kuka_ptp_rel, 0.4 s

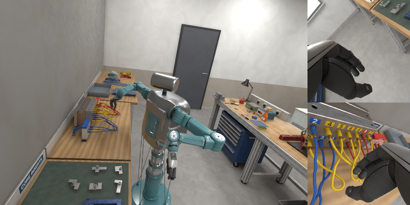R joints 105 101 -106 140 51 -102 110, 292 -485 235, 1 1 -100, 26 -96 0, 28, tips 15 25 125, 21 68 125, 4 68 125. L joints 113 110 -111 140 48 -100 97, 274 505 237, 0 -1 -100, -34 -94 1, 29, tips 15 -25 125, 21 -68 125, 4 -69 125. Torso joints 402. Base. Camera 848 1120 989, -50 -78 -36, -86 49 14

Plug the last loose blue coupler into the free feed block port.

R: PTP_REL {A1 -0.52, A2 6.43, A3 1.80, A4 0.99, A5 -1.63, A6 3.68, A7 -8.40}
R: GRIP(28.0)
L: PTP_REL {A1 0.00, A2 0.08, A3 0.06, A4 0.13, A5 0.00, A6 -0.07, A7 0.01}
L: GRIP(28.5)
